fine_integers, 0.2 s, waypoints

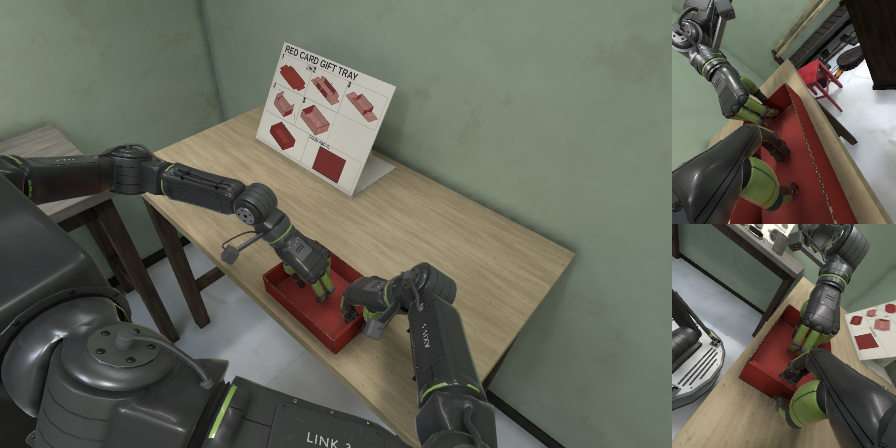R 410 -225 844, -6 4 -100, 12 99 3, 2, tips 16 37 122, 22 55 122, 6 55 122, -10 43 54, -22 42 51. L 420 -92 838, 16 -1 -99, -5 100 -2, 37, tips 15 -21 124, 23 -75 126, 6 -72 125, -10 -40 66, -21 -39 59. Base. Camera 36 -467 1538, 56 45 -69, 62 -78 0
40989,-22470,84351,-1804,-30748,-499,241,1556,3725,12205,2239,5470,12238,599,5463,12166,-1021,4333,5434,-2199,4169,5059,42021,-9246,83767,-790,29805,-231,3703,1450,-2141,12443,2345,-7464,12552,605,-7223,12504,-986,-4016,6640,-2127,-3920,5922,0,0,0

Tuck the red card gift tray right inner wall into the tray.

40607,-22319,82241,-1781,-30497,-520,0,1656,4826,11805,2239,5570,12238,584,5429,12158,-1074,4323,5661,-2122,4182,5162,41804,-8852,82245,-720,29891,352,4038,1550,-2141,12443,2647,-8041,12653,603,-7268,12516,-1065,-4021,6598,-2099,-3924,5917,3,5,0
